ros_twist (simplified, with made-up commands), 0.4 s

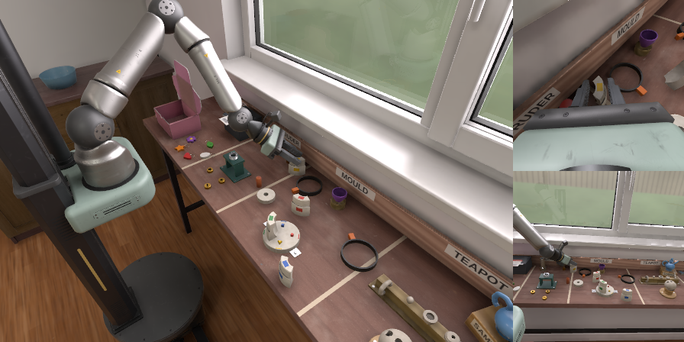R 561 -246 63, 57 -58 -59, -71 -70 0, 34. Base. Camera 19 -872 689, 40 66 -63, 83 -56 -5

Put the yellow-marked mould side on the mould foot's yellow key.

twist: {linear: {x: -0.001, y: -0.001, z: 0.002}, angular: {x: 0.00, y: 0.00, z: 0.00}}
gripper: {position: 0.000}
cmd_vel: {linear: {x: 0.000, y: 0.000}, angular: {z: 0.000}}
